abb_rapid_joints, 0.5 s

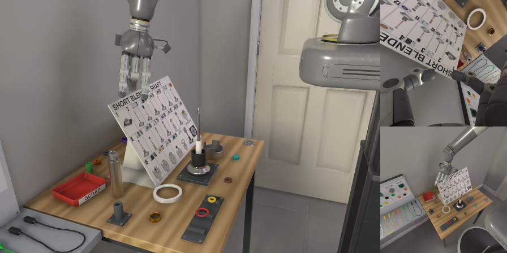R joints 19 40 31 103 -34 38 -109, 655 88 1084, 18 13 -98, -55 84 2, 30, tips 0 -28 157, 30 124 157, 0 26 160, -30 122 159. Torso joints 949. Base. Camera 155 885 1326, 33 -87 -38, -94 -35 -1
MoveAbsJ [18.8,40.5,31.4,102.7,-34.3,37.7,-108.6], vmax, fine, tool0;
g_MoveTo 30.5;
Set_thumb [0.0,-27.9,157.5];
Set_index [30.3,124.5,157.1];
Set_middle [0.0,25.9,160.2];
Set_ring [-30.3,122.3,159.2];
Set_torso [949.1];
Set_base [0.0,0.0,0.0];

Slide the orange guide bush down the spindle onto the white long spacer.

MoveAbsJ [19.0,40.0,31.5,103.3,-34.1,37.4,-108.4], vmax, fine, tool0;
g_MoveTo 31.1;
Set_thumb [0.0,-28.2,157.5];
Set_middle [0.0,26.4,160.1];
Set_ring [-30.3,125.1,156.5];
Set_base [67.9,0.1,0.1];
